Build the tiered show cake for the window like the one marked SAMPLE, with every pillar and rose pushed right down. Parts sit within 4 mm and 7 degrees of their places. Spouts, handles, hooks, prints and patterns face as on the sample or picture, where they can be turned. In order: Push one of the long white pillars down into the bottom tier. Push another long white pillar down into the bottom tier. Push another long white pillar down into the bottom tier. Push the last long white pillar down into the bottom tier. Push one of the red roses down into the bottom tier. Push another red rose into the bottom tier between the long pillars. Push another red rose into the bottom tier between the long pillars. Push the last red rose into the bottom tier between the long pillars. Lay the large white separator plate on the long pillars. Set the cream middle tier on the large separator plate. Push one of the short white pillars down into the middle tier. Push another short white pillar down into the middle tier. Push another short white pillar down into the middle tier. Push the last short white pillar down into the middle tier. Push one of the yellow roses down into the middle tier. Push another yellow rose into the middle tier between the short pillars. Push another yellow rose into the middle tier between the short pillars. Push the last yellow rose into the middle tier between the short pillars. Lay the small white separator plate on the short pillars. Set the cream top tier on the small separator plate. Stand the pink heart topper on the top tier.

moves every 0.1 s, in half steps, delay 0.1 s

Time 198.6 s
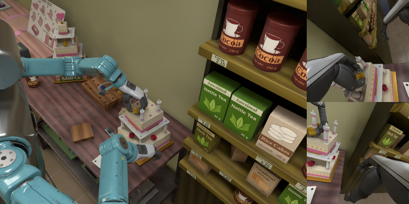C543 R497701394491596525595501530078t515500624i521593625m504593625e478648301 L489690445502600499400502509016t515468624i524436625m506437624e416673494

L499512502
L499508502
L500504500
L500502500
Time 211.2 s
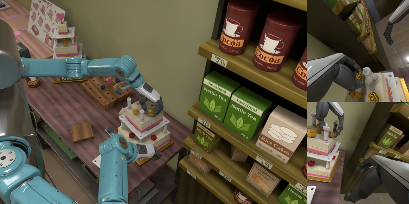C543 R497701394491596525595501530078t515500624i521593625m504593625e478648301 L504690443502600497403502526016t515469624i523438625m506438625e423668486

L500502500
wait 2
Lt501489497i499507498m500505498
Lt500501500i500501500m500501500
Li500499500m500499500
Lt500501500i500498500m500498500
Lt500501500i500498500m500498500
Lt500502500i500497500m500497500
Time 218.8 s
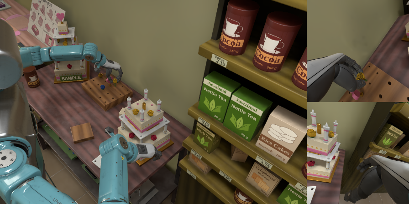C543 R497701394491596525595501530078t515500624i521593625m504593625e478648301 L457717530500600500411500454017t515470624i525439625m507438625e362675519

L541440415499520502500m499509496
L543444410499522502500
L543444410500524500500
L543444410500524500500
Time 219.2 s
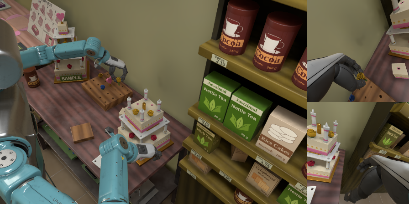C543 R497701394491596525595501530078t515500624i521593625m504593625e478648301 L465703513500600500406500467017t515470624i524438626m506438625e373675519

L543444410500522500500i498511496e573484485
L545444411500522500500e574478482
L545444411498524499500t503480494i497512496
L543444410498524499500t503480493
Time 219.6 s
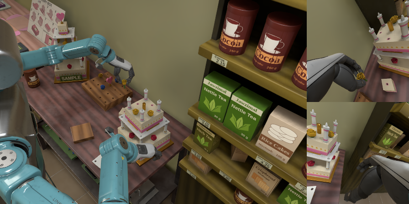C543 R497701394491596525595501530078t515500624i521593625m504593625e478648301 L474691494500600501401500483017t515470624i524439625m506438625e388672515

L543444410500522500500
L543444410500522500500t503479493m500509496
L543448412498522499500i498513495m500510496
L540470417498522499500t503478493
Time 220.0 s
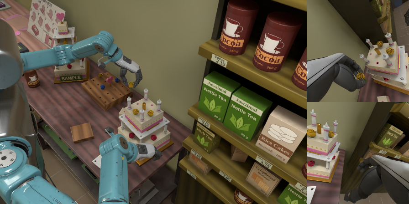C543 R497701394491596525595501530078t515500624i521593625m504593625e478648301 L483679475500600500400500500017t515470624i523438626m506438625e405666508

L535498430500518500500
L522524457500512500500
L508536484
L501528498
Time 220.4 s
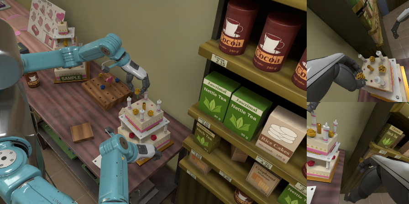C543 R497701394491596525595501530078t515500624i521593625m504593625e478648301 L491679460499600500401499514017t515470624i524439625m507439625e414666500

hold
hold
L500500500
hold
L502502501497500501500
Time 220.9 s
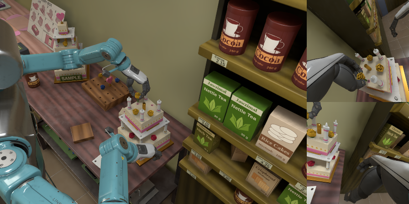C543 R497701394491596525595501530078t515500624i521593625m504593625e478648301 L491681460500600500401500513017t515470624i524439625m507439625e413667500

L501506503494500504500
L501510503494500504500
L502512501494500504500
L502514501
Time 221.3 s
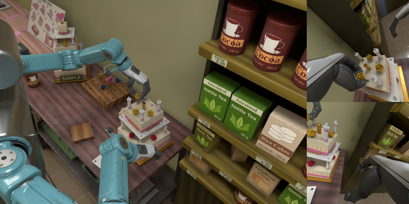C543 R497701394491596525595501530078t515500624i521593625m504593625e478648301 L491682461498600496401498514017t515470624i524439625m507439625e413667500

L500516500
hold
hold
hold
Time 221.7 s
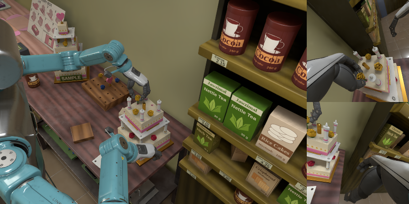C543 R497701394491596525595501530078t515500624i521593625m504593625e478648301 L491685460497600495401498514017t515470624i524439625m507439625e413669499

L500516500
L500530500
L500536500
L500534500
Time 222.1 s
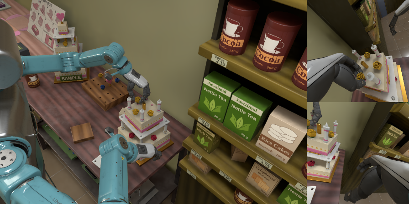C543 R497701394491596525595501530078t515500624i521593625m504593625e478648301 L491689460497600495401498514016t515470624i524439625m507439625e411671499

L500524500
hold
L500510500
L500504500
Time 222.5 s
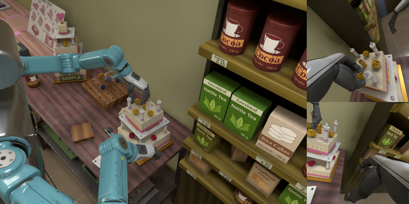C543 R497701394491596525595501530078t515500624i521593625m504593625e478648301 L491690460498600495401498514016t515470624i524439625m507439625e411672499

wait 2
Lt502483495i499510497m499506497
Lt500494499i500503499m500502499
Lt500501500i500499500m500499500
Lt500501500i499499500
Lt500502500i499498500m500498500
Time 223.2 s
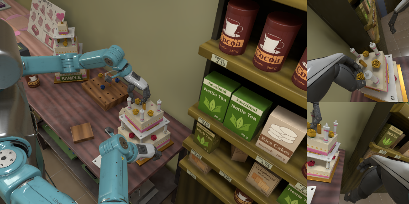C543 R497701394491596525595501530078t515500624i521593625m504593625e478648301 L491690460497600495401498513020t515472625i524437625m506438625e411672499

Lt500502500i500498500m500498500
Lt500505500i500494500m500493500
Lt500506500i500492500m500492500
Lt500504500i500494500
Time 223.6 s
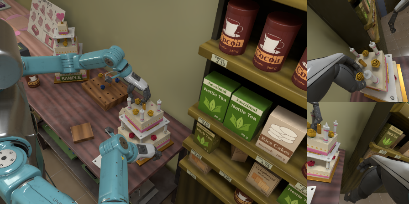C543 R497701394491596525595501530078t515500624i521593625m504593625e478648301 L491691460497600495401498513027t515475625i524434625m506434625e411672499

hold
L500496500
L500482500
L500462500
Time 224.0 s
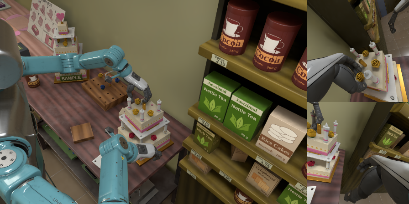C543 R497701394491596525595501530078t515500624i521593625m504593625e478648301 L491690460497600495401498514034t515478625i524429625m507429625e411672499

L495434502500498500500
L483418507500494500500
L455446522501486498500e481474529
L430488541503476499500
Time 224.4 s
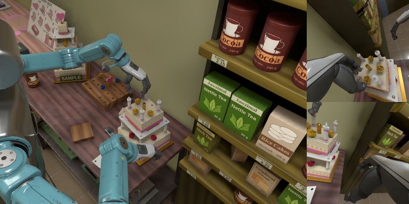C543 R497701394491596525595501530078t515500624i521593625m504593625e478648301 L488676461498600495401498510034t515478625i524429625m507428625e413666500

L425524560503474499500
L433540574503474499500
L444544584502476501500
L449542586501478503500
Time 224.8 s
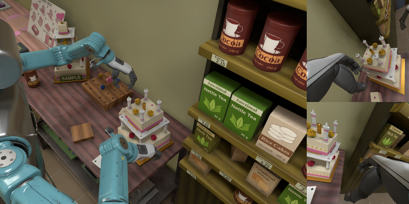C543 R497701394491596525595501530078t515500624i521593625m504593625e478648301 L472682477500600497401499489034t515478625i524429625m507428625e395670512

L455540589500480500500
L457542593502480501500
L459540594502480501500
L460540592502478501500
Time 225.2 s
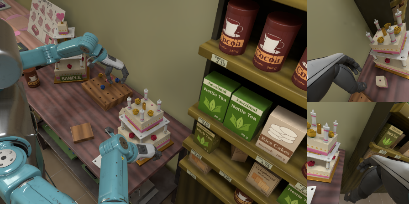C543 R497701394491596525595501530078t515500624i521593625m504593625e478648301 L463691497500600497403499475034t515478625i524429625m507428625e378673518

L458542591502478501500
L457544590502480501500
L455546589502480501500
L456546587502478501500e433482509
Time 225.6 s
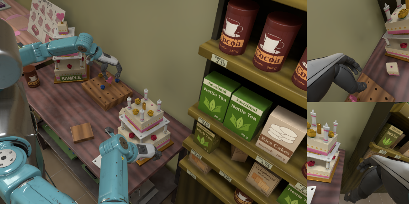C543 R497701394491596525595501530078t515500624i521593625m504593625e478648301 L453700516500600498408499460034t515478625i524429625m507428625e362672521

L454546587500478500500
L453546588502478501500
L453546588503478499500
L453544588503478499500
